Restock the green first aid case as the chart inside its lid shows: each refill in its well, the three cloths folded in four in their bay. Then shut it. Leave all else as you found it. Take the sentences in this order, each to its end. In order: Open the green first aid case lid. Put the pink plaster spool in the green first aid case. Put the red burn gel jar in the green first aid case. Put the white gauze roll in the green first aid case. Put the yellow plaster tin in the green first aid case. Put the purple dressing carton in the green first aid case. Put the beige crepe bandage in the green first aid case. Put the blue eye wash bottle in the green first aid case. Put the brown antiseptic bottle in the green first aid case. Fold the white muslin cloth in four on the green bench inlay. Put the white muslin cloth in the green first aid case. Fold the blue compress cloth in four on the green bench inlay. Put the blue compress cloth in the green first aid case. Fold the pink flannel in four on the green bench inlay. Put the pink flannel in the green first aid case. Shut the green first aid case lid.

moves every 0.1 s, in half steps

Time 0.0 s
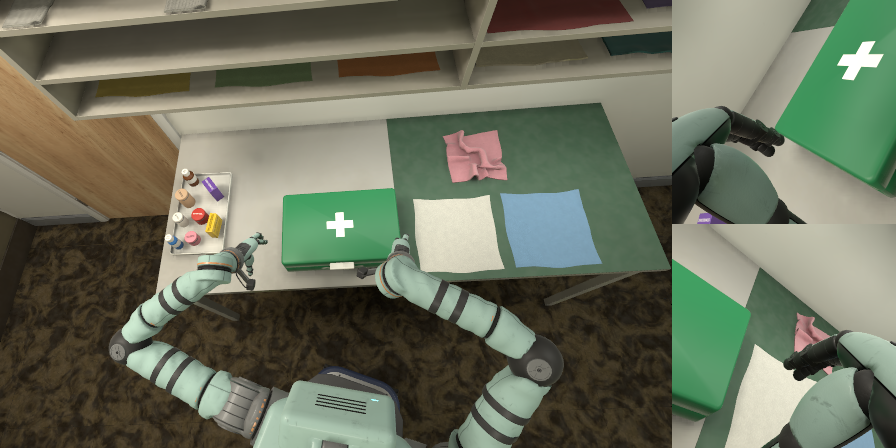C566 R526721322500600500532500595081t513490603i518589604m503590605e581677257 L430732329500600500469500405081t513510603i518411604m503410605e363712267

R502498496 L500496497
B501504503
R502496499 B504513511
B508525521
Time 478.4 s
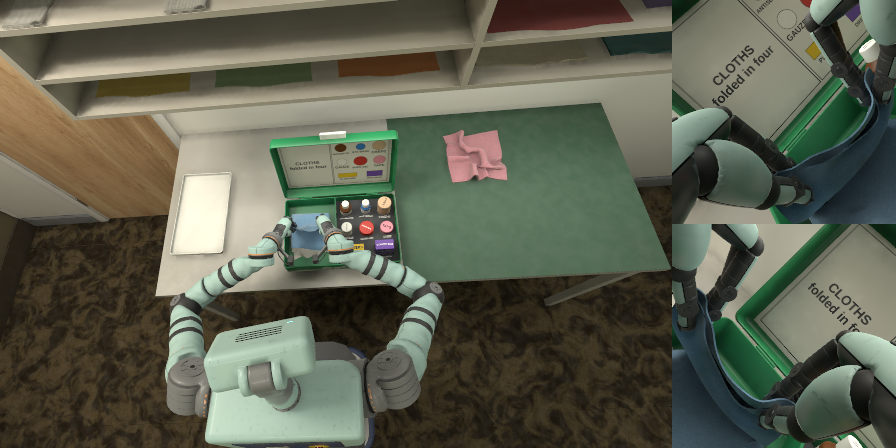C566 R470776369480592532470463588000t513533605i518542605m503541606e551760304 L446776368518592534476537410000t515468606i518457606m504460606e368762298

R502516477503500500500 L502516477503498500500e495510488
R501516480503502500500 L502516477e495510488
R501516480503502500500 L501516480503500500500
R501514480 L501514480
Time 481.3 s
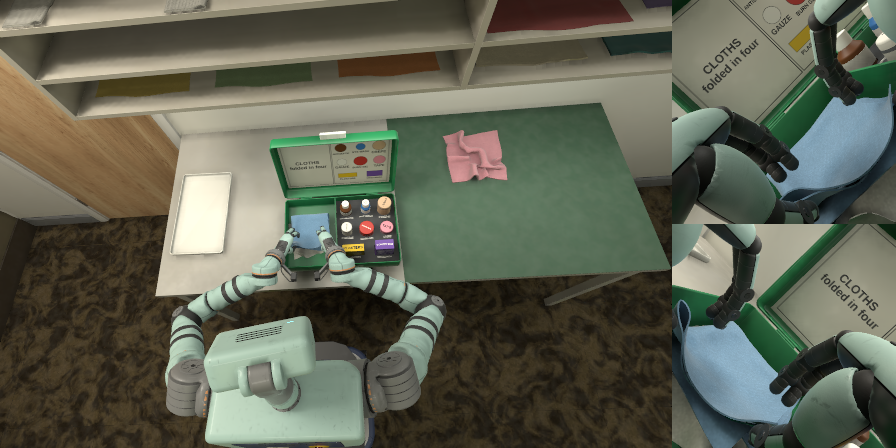C566 R470784359479591536472459587027t513520605i518559605m503559605e554769295 L446784358519591537478541411027t513481604i518441606m503441605e367770290

R500480484 L501480483
R501476486i500501500m500501500 L500476484498500501500t500501500i500499500m500499500
R504470486496498498500 L497470487497502503500
R507464486493496498500t500499500i500501500m500501500e510474518 L494466487494504502500t500501500m500499500
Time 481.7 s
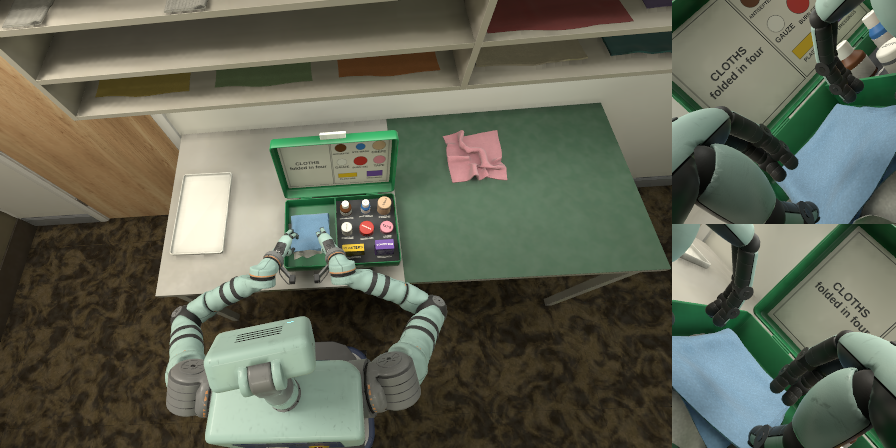C566 R471779356479592534471461587029t513519605i518560605m503560605e554768295 L446779355518592536477539411029t513481604i518440606m503440605e367769291

R509460492492494497500 L491460489491504502500
R510456497490494495500t500497500i500502500m500502500 L490454495490504503500t500503500i500498500m500497500e489464528
R511450498488496495500m500502500 L489450499488506505500
R514446501488494495500i500502500m500502500 L486446502485506505500i500498500
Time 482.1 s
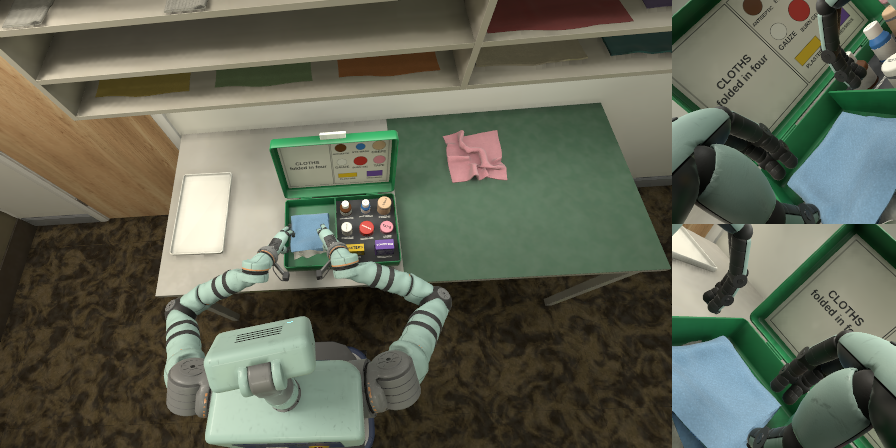C566 R473770355481595527467468589033t513517605i518562605m503562605e556760301 L444770354517594528473532409033t512483604i518438606m503438605e364762296

R517440504486494493500t500497500i500503500m500503500 L483440502484506506500t500503500i500497500m500498500
R518438506485494492500t500498500 L481436503485506507500m500498500
R516446507486494493500t500497500i500503500m500503500 L483446504487506506500t500503500i500497500m500498500
R512458505489496494500 L488460505488504505500
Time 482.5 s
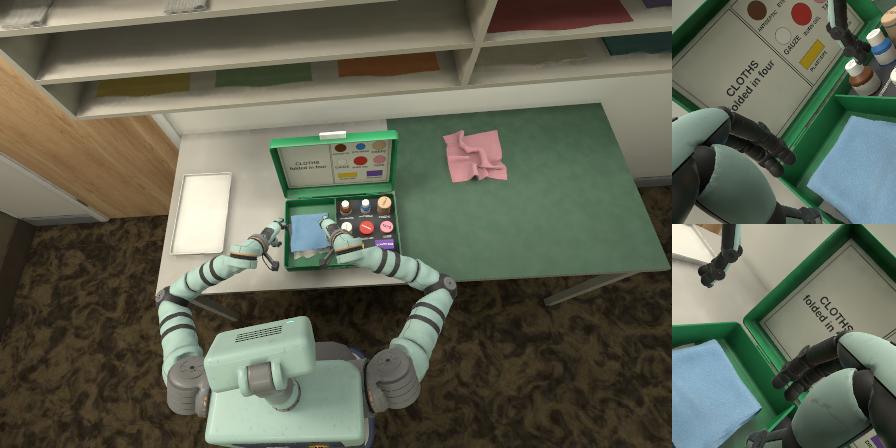C566 R477758356485598516461479590038t512514605i518565605m503565605e558748307 L440758355514598517467520408038t512486604i518435606m503435605e362750302

R507476502 L494476502
R502490499
hold
hold
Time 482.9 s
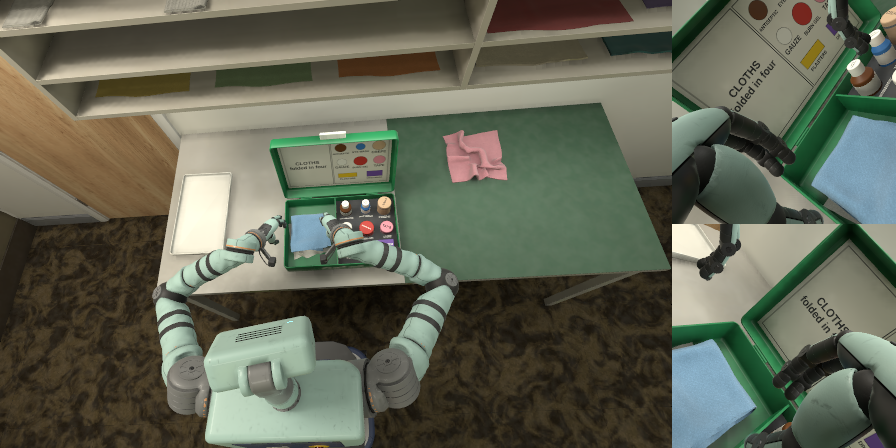C566 R478755357487598513460482590041t512513605i518566605m503566605e559745309 L439755355512598514467517407040t512487604i518434606m503435605e362747304

hold
B500497500
B501491500
L503496497 B502485500
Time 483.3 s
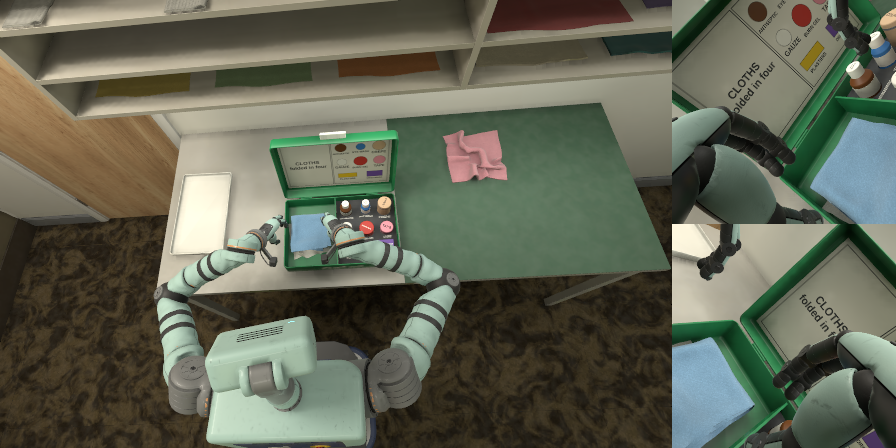C566 R480755357487598513460482590041t512513605i518566605m503566605e560745309 L441755356513598514467518407040t512487604i518434606m503435605e364747304

B502479500
B502472500
B503466500
B503461500
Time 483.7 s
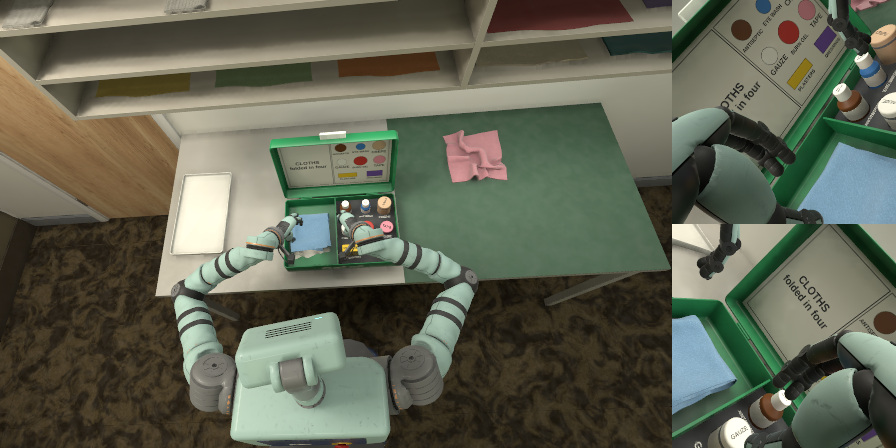C566 R493755359487598513460482590041t512513605i518566605m503566605e572745310 L455755357513598514467518407040t512487604i518434606m503435605e376747305

B503456500
B504451500
B505447500
B505443500
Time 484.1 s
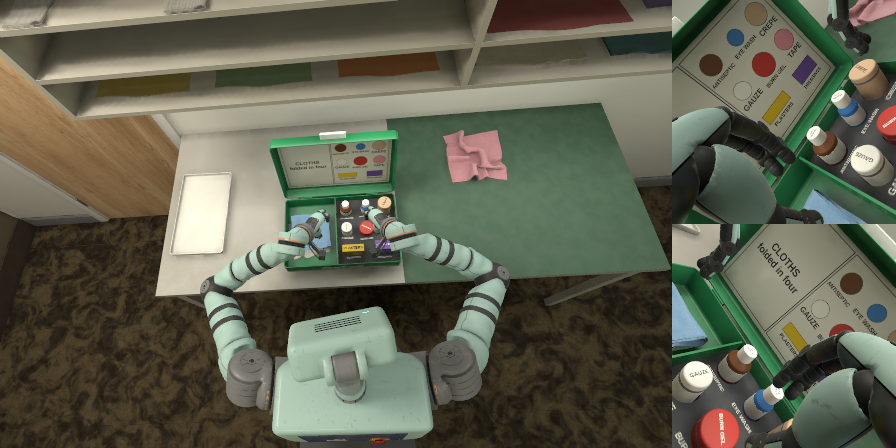C566 R516755361487598513460482590041t512513605i518566605m503566605e594745313 L477755360513598514467518407040t512487604i518434606m503435605e397747308

B505439500
B506436500
B506434500
B506432499
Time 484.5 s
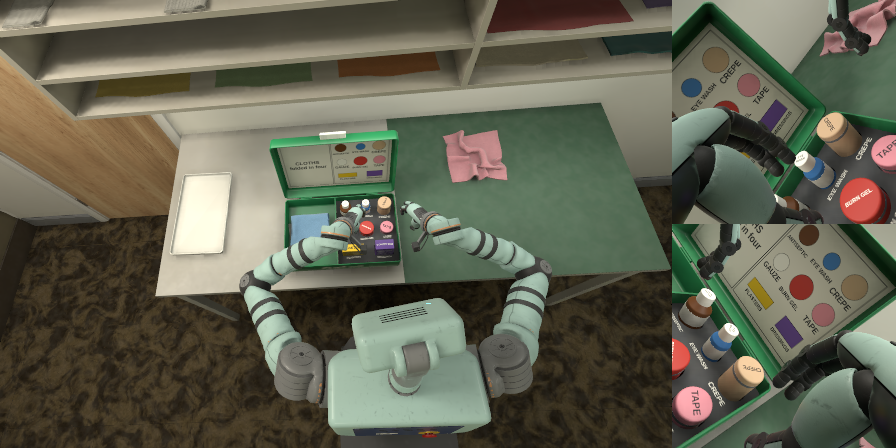C566 R545755365487598513460482590041t512513605i518566605m503566605e622745316 L506755363513598514467517407040t512487604i518434606m503435605e426747311

B506430499
B506429500
B506429500
B506429500
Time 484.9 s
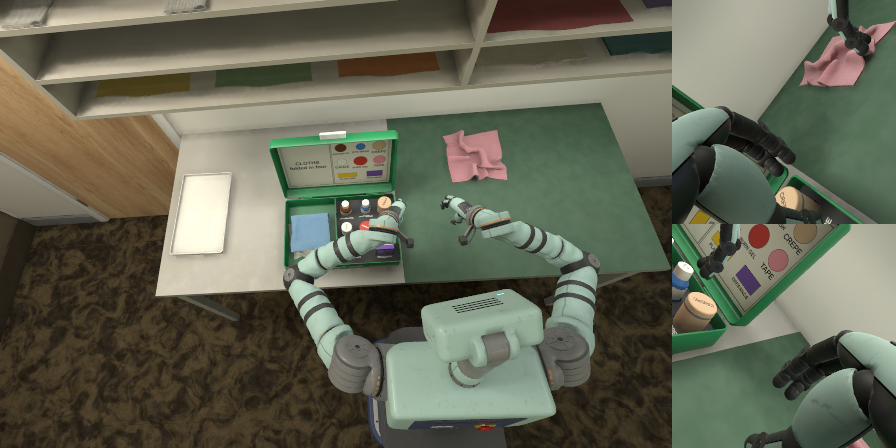C566 R577755368487598513460482590041t512513605i518566605m503566605e653745320 L538755367512598514466517407040t512487604i518434606m503435605e457747315

B506430500
B506432500
B506434500
B505436500
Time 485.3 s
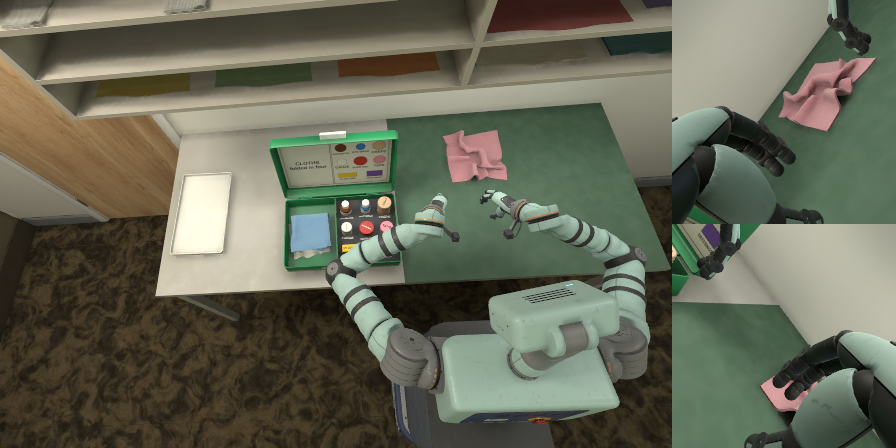C566 R607755372487598513460482590041t512513605i518566605m503566605e684745323 L568755371512598514467517407040t512487604i518434606m503435605e488747319

B505439500
B505442500
B504446500
B504451500
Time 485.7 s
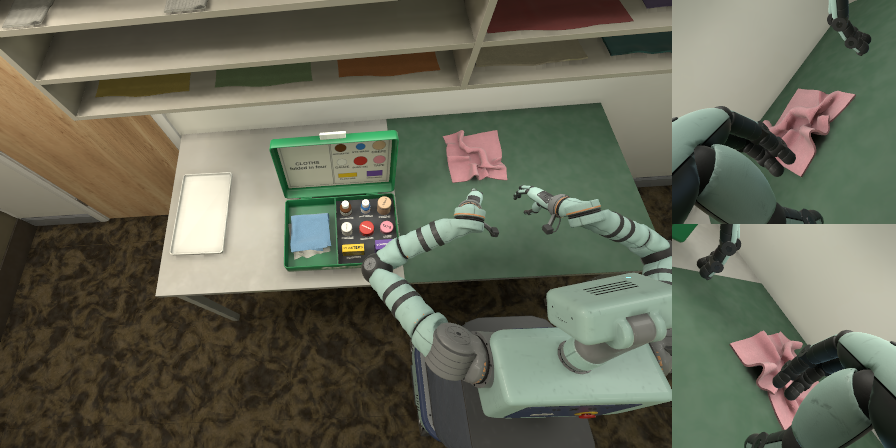C566 R633755375486598513460482590041t512513605i518566605m503566605e710745326 L594755373512598514466517407040t512487604i518434606m503435605e514747321

B504456500
B504461500
B503467500
B502472500
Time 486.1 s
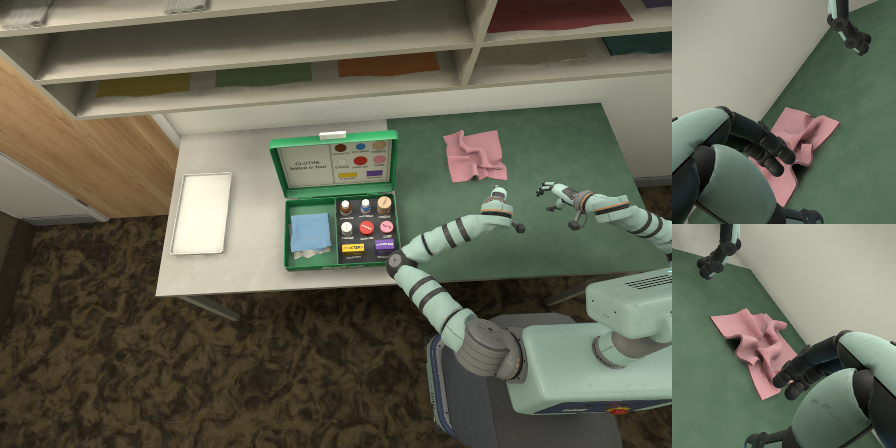C566 R649755377486598513460482590041t512513605i518566605m503566605e728745328 L610755375512598514466517407040t512487604i518434606m503435605e531747323

B502478500
B501485500
B501491500
hold
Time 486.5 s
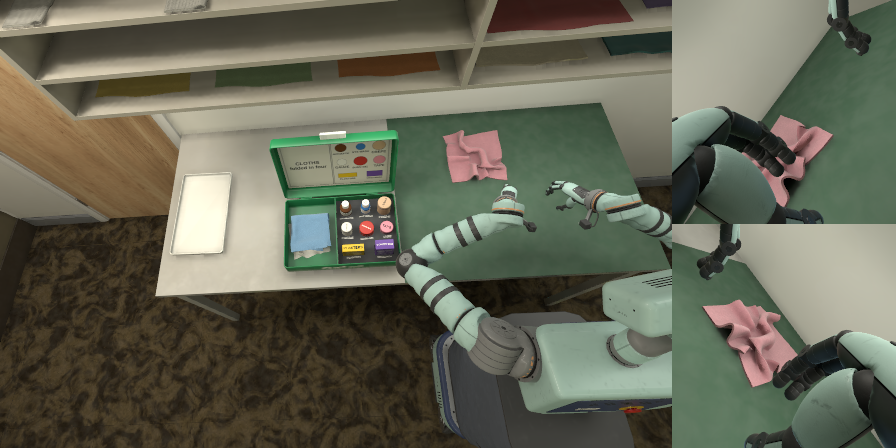C566 R655755377486598513460482590041t512513605i518566605m503566605e735745329 L616755376512598514466517407040t512487604i518434606m503435605e539747324

hold
hold
hold
hold
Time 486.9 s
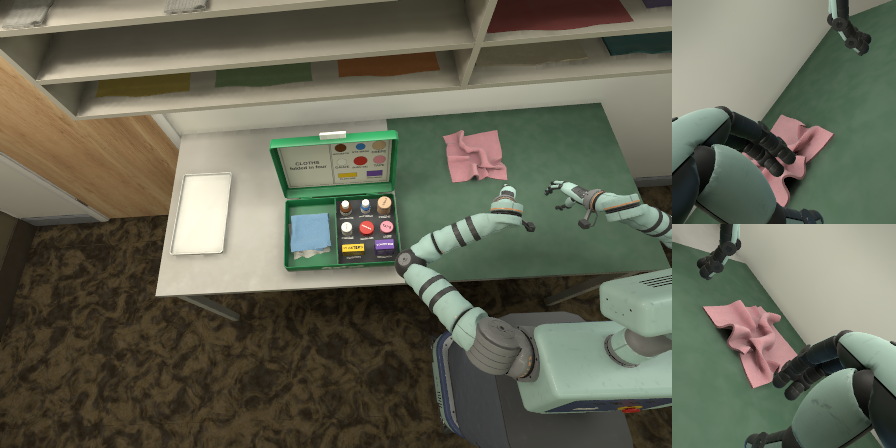C566 R654755377487598513460482590041t512513605i518566605m503566605e735745329 L616755376513598514467518407040t512487604i518434606m503435605e539747324

R500498500 L498498501
R493506516497494497500 L486506517497506503500
R485514534495486494500 L471514533495514507500m500499500
R478526554495478491500 L455526555494522508500
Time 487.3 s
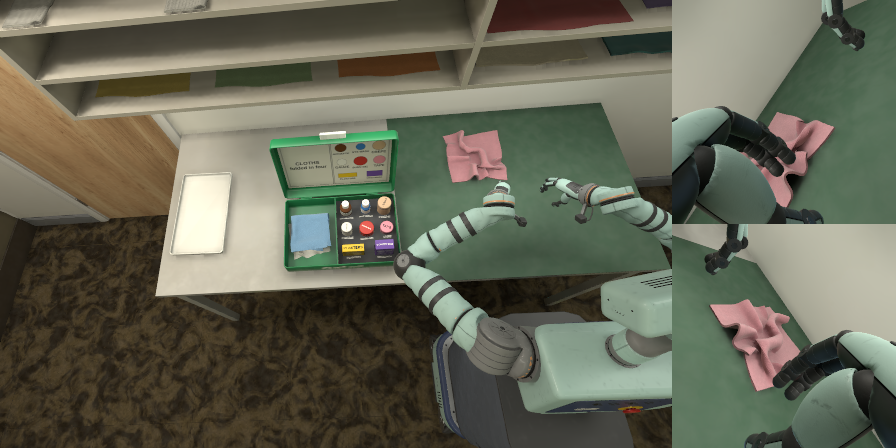C566 R652758383489599510453486587041t512513605i518566605m503566605e733745331 L611758382510599510459514410040t512487604i518434606m503434605e538747324

R474532567494474490500t500499500i500501500m500501500 L444534569492526509500t500501500i500499500m500499500
R474534567492472488500 L442536571492526509500m500499500
R474534565494474490500i500501500 L448534566494524511500m500499500
R477534559495478491500t500499500 L454534560495522510500i500499500
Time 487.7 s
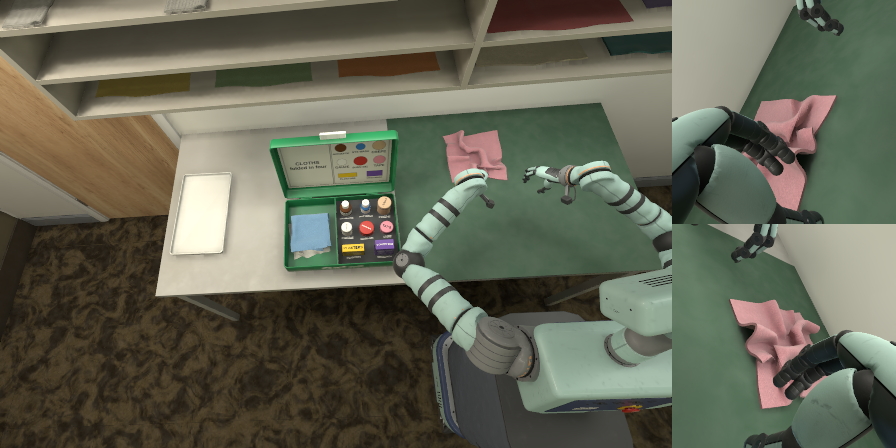C566 R647767398496600501436496576042t512512605i518567605m503567605e722744336 L599767397504600502441504419042t512488604i518434606m503433605e537746324

R480534554496480493500t500499500i500501500m500501500 L462534557495520507500t500501500i500499500m500499500
R482534550498484494500 L469532550495516507500
R487534546499488496500t500499500i500501500 L478532545498512507500i500499500m500499500
R490532538500494497500 L486532539
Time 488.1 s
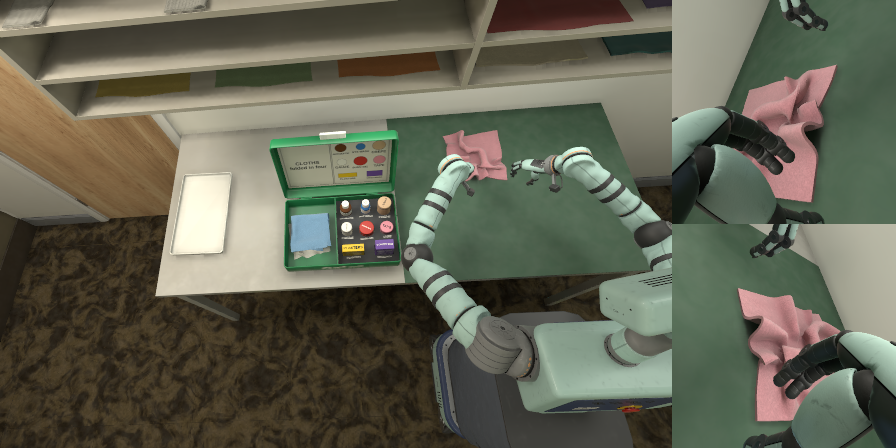C566 R643775409501600498427502568044t512511605i518567605m503568605e709743340 L592775409500600498432499426043t512489604i518433606m503432605e544745328

R492532533502498499500 L495532534500502503500
R492532531 L500534531
R494534529 L504534529501500502500
R497534527 L505532525
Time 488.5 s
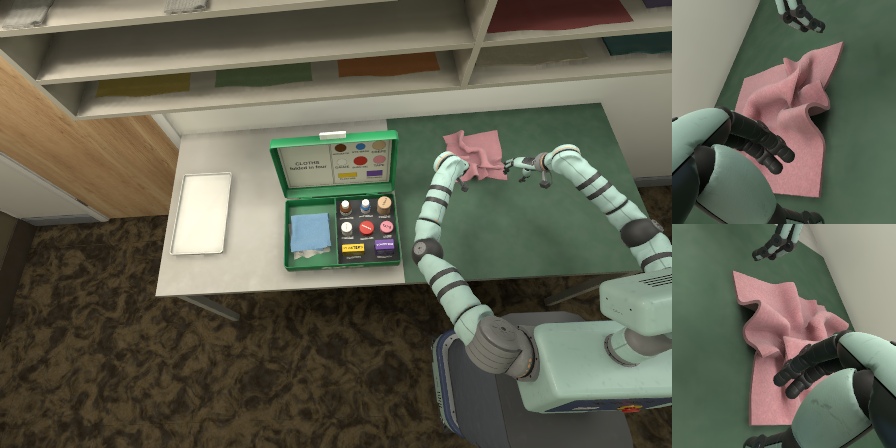C566 R642784417501600498427502568044t512511605i518568605m503568605e700743342 L592783416499600498432498427044t512489604i518432606m503432605e551746332

R497532521 L505532522
R497528515 L506528516
R499526508 L505524509
R500520503 L503520503
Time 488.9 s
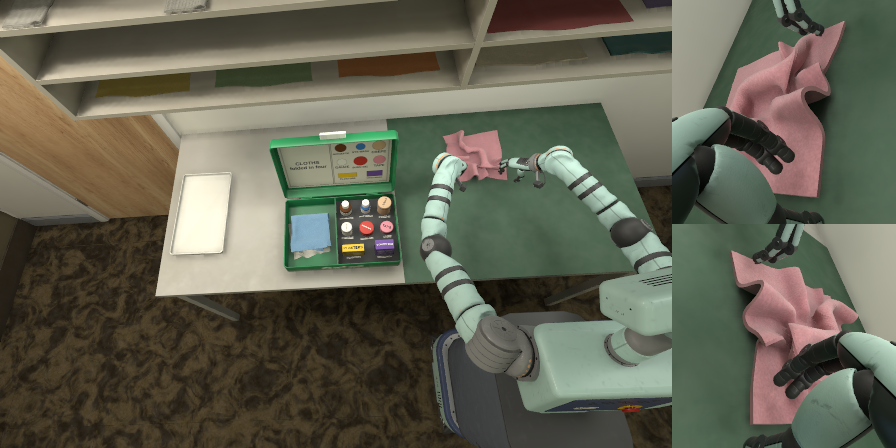C566 R641791421501600498427502568044t512511605i518568605m503568605e693743342 L592791420499600498432498427044t512489604i518432606m503432605e558746334

R500516497 L503516497
R500514494 L502514496
R502512496 L502512496
R502508496 L502508496
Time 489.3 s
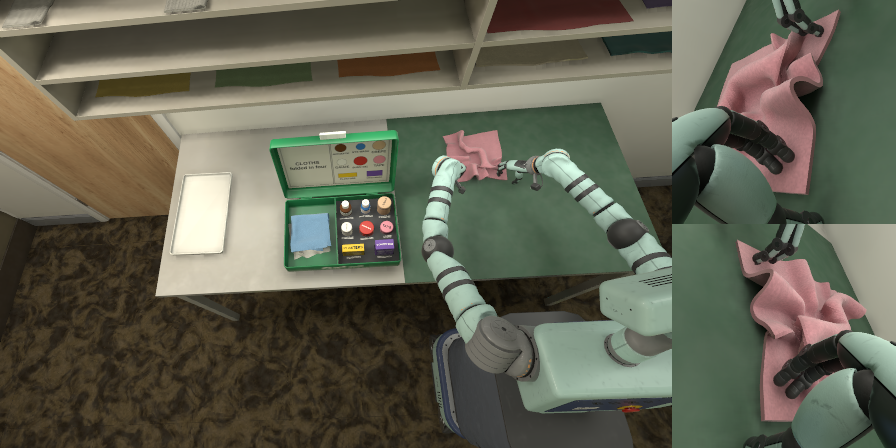C566 R641794421501600499427502568044t512511605i518568605m503568605e692744341 L593794420499600498432498427044t512489604i518432606m503432605e559747334

R502502496 L500502497
L500500497
Rm501501500
R502500496
Ri499501500
hold
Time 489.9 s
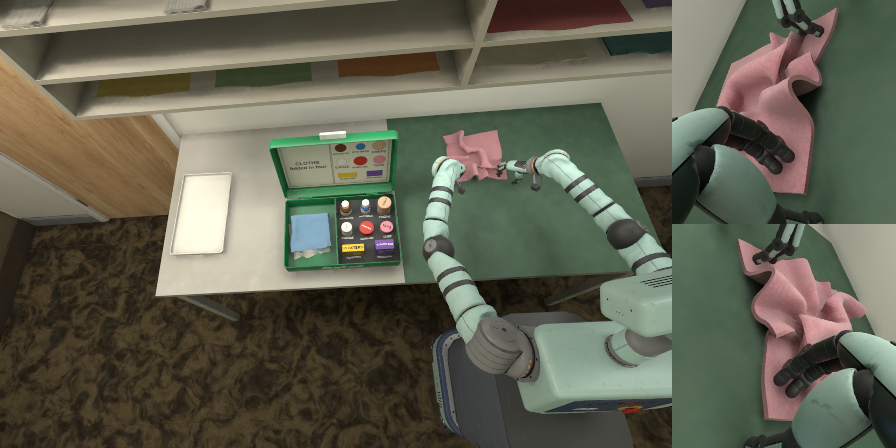C566 R641795421501600499427501568044t512511605i518568605m504568605e691744341 L593795420499600499432498427044t512489604i518433605m503432605e560747334

R503498495 L499500493i499499499
R506500495 L498500491
R512500495 L497500487
R518500493 L494500484m501501500
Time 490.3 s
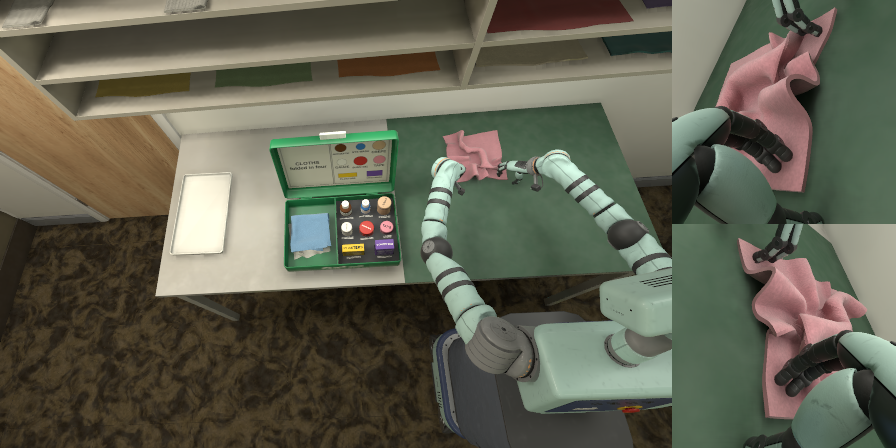C566 R642795420501600499427501568046t512511605i518569605m504569605e692744341 L592795419499600499432499427046t512489604i517431605m503430605e558748333

R523500490 L490500482i500501501
R527500485i500497500m499498500 L486500480m501504500
R528500481 L487500479
R529500478i500496500m499497500 L490500477m500506500
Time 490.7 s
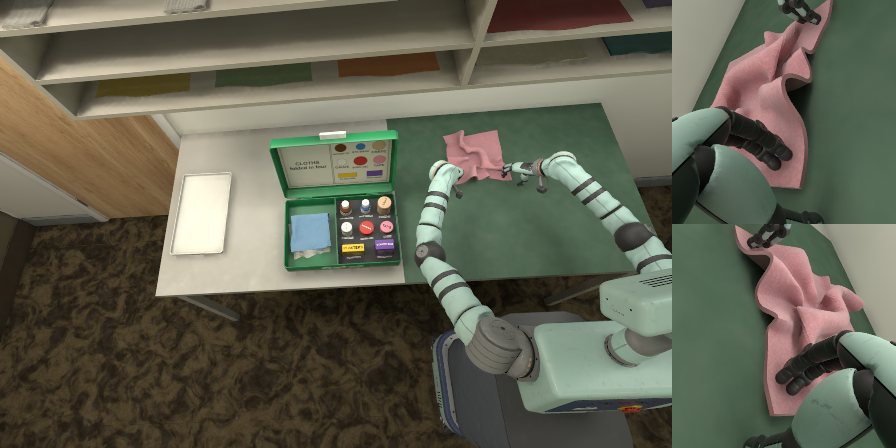C566 R646795418501600499427501568047t512511605i518571605m504571605e699748340 L590795416499600499432499427047t512489604i517429606m504428605e553751330

R530500477m499496500 L495500475i501503500
R532500475i500495500 L496500474i501504500m500506499
R532500473m500495500 L496502471m500506499
R531500471i500495500 L500502469
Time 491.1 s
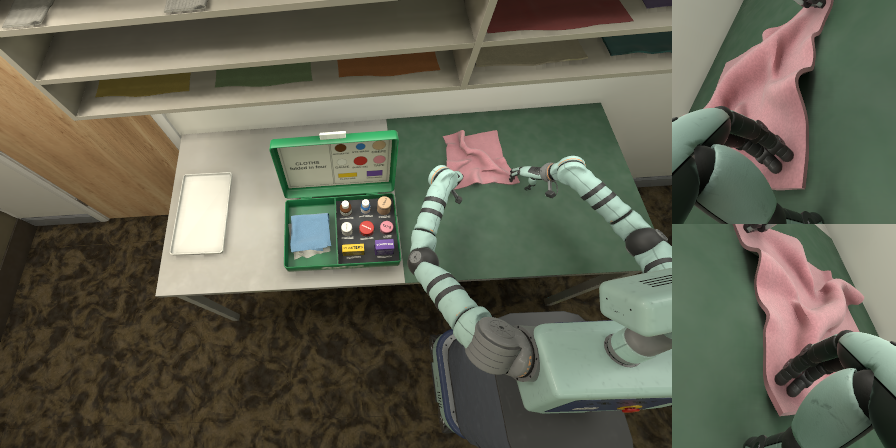C566 R652795414501600500427501568046t512511605i518569605m503569605e709751337 L589795411499600499432499426045t512489604i518431606m503432605e548753327

R529500470 L501500467
R529500470 L504500468i501503500
R528500468 L508500467m501502500
R525500465m500496500 L514500464i501503499
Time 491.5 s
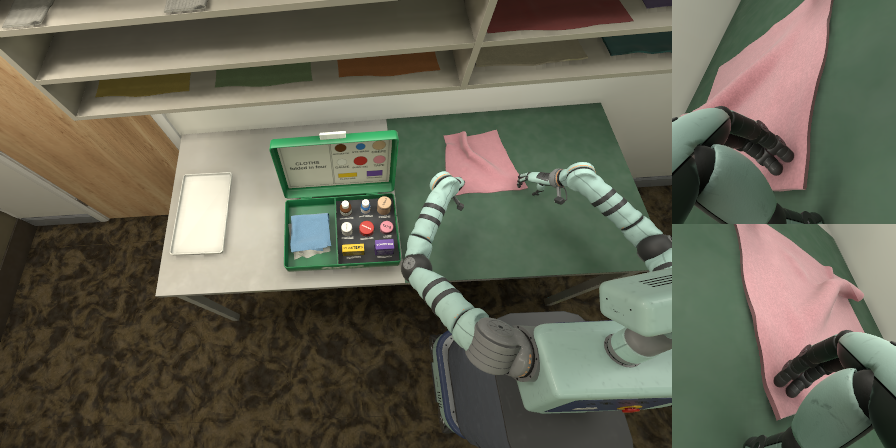C566 R658795408501600500427501568045t512511605i518567605m503569606e718754333 L590795405499600499432499426043t512489604i518432606m503434605e544756323

R526502462 L519500460
R527502464 L520500462m500501500
R522502468i500498500 L519500467i500502500
R516502476m501493499 L516500476m500500501
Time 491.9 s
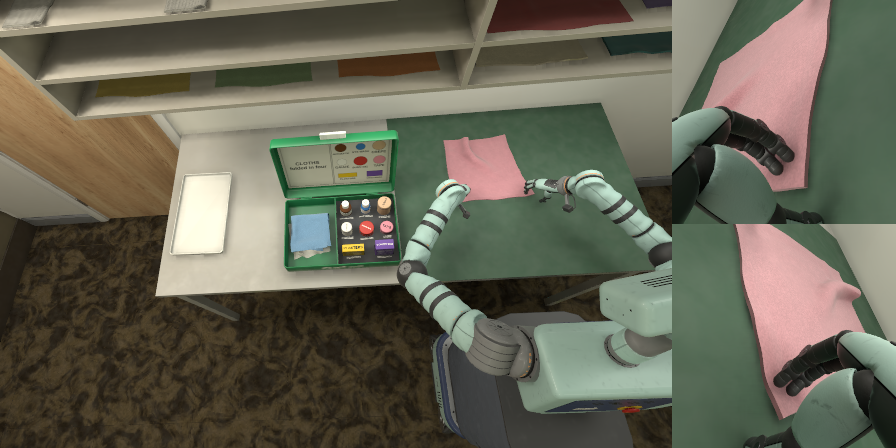C566 R662795400501600500427500568046t512511605i518567605m503571606e725756329 L594795398499600499432499426043t512489604i518433605m504434605e541758319

R511502485 L510500487
Ri500499500m501492498 Li499501501m500499501
L502500496
Lm500498500
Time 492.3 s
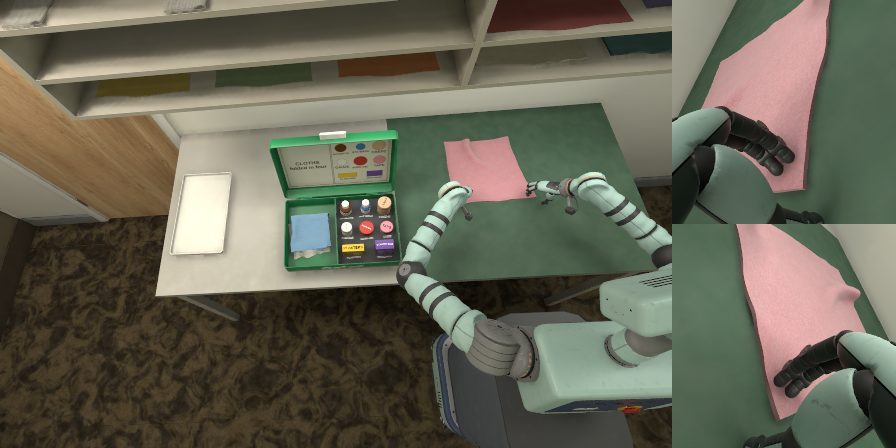C566 R663795399501600500427501568044t512511605i518568605m504566605e727757328 L595795396499600499432499426043t512489604i518433606m503434605e540758319

hold
Rm499498500
R506500492m499500500 L506500492m500498500
R513500484 L513500484i500500499
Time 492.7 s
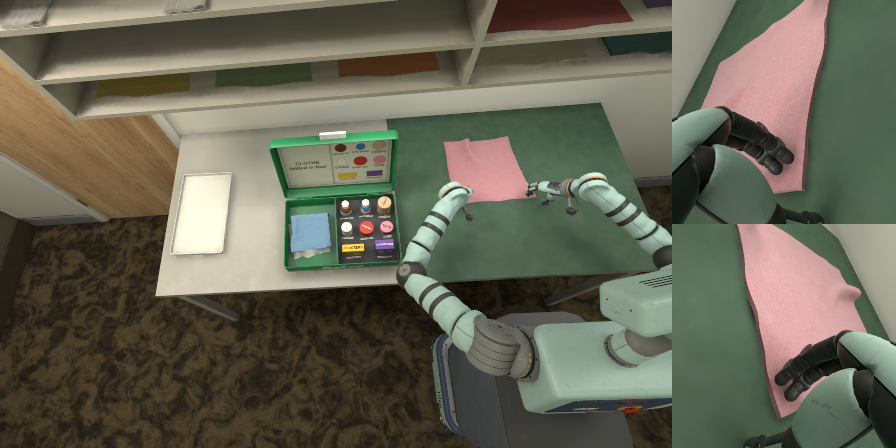C566 R664795398501600499427501568044t512511605i517570606m503564604e727757327 L596795396499600499432499426043t512489604i517433606m503432605e540758319

R520500475m500501501 L520500475
R525500468m500501501 L527500467i501500499m501498500
R530500464i500495499m500501501 L530500464m501499501
R530502464 L531500465i502500500m501499501
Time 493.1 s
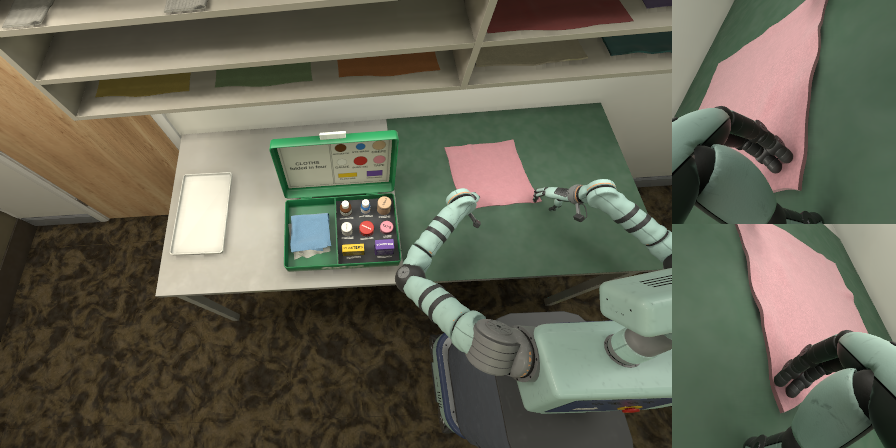C566 R669795392501600500427501568045t512511605i518567605m503570606e734757323 L601795389499600499432499426044t512489604i517432605m503431605e540760317

R531502465m500498500 L532500464i502500501
R534502466m500496499 L532500464
R537502463i500501501 L537500463
R538502462i500502501m500493499 L538500462m501500500
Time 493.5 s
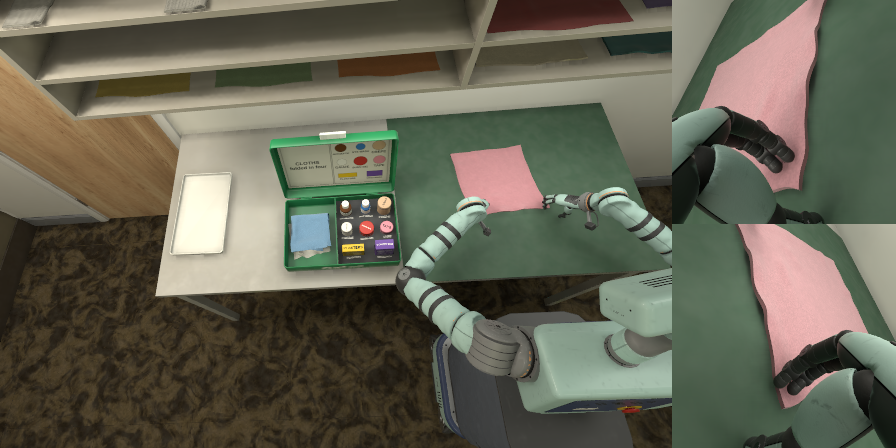C566 R676795385501600500427501568046t512511605i517567605m503572605e741757317 L608795382499600499433499426045t512489604i518432605m504431606e540762316

R541502462m501493499 L541500462e517518496
R542500464i500501500m501492499 L543500461m500501500
R541500462 L543500461i500499500
R540502460m500493500 L540502460
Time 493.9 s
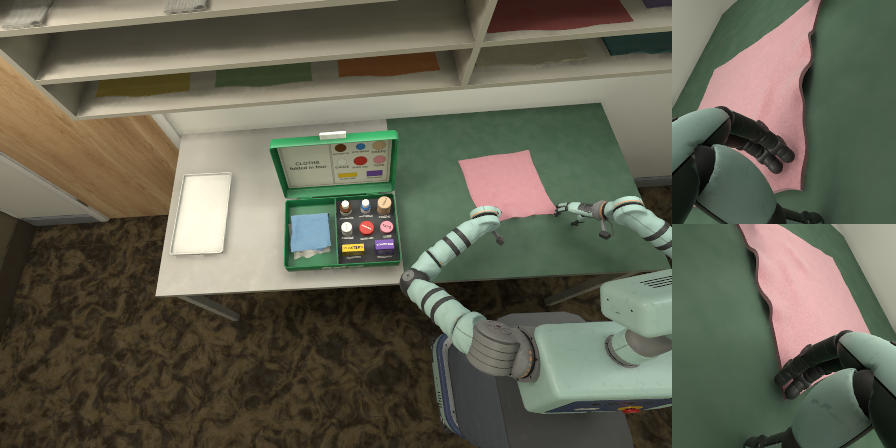C566 R684795377501600500427501568044t512511605i518569605m504565604e750756309 L617795374499600499432499426044t512489604i518432605m504432605e543765315

R537500460m500497500 L536500459
R531498460m500502501 L532500457
R526498459m500504501 L527500455
R524496458 L526500454
